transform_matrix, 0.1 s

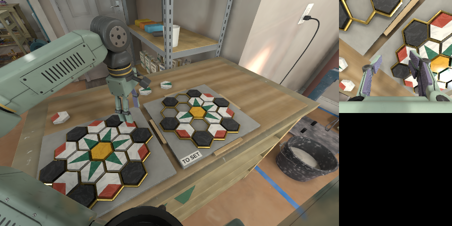R 617 -74 86, 1 -1 -100, -74 67 -1, 68. Base. Head -26 43. Camera 230 -36 418, 65 -32 -69, -44 -90 0
matrix: -0.670 -0.743 0.006 0.617 -0.743 0.670 -0.009 -0.074 0.003 -0.010 -1.000 0.086; gripper: 0.068
base: 0.000 0.000 0.000
head: -0.458 0.758

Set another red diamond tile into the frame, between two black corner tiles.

matrix: -0.726 -0.687 0.008 0.645 -0.687 0.726 -0.001 -0.030 -0.005 -0.006 -1.000 0.086
head: -0.455 0.757
